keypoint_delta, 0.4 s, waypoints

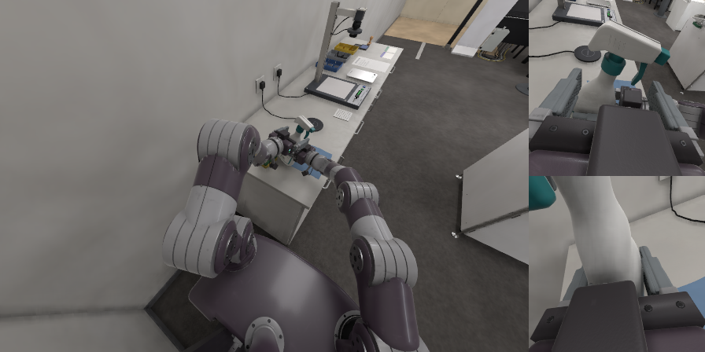R 115 602 613, -68 11 73, 73 9 67, 62. L 128 492 553, 67 25 69, 72 -1 -70, 94. Camera 726, 0 81 58, 100 0 0

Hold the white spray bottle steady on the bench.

R516485497507539493489529484 L500500500501501499501502499
